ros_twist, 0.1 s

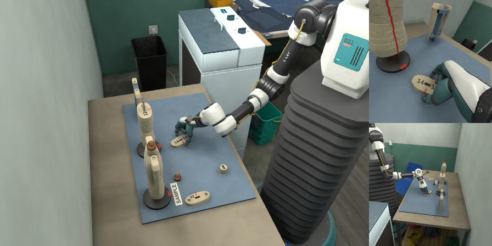R 419 -434 28, 34 -6 -94, -17 -98 0, 35, tips 15 12 124, 15 81 125, 6 44 74, -10 40 66, -22 39 59. Base. Camera 1062 234 979, -52 -52 -68, -71 70 0

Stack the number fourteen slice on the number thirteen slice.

twist: {linear: {x: 0.003, y: 0.002, z: -0.006}, angular: {x: 0.00, y: 0.00, z: 0.00}}
gripper: {position: 0.031}
thumb: {thumb_x: 0.000, thumb_y: 0.000, thumb_z: 0.000}
index: {index_x: 0.000, index_y: 0.000, index_z: 0.000}
middle: {middle_x: 0.000, middle_y: 0.000, middle_z: 0.000}
ring: {ring_x: 0.000, ring_y: 0.000, ring_z: 0.000}
little: {little_x: 0.000, little_y: 0.000, little_z: 0.000}
cmd_vel: {linear: {x: 0.000, y: 0.000}, angular: {z: 0.00}}
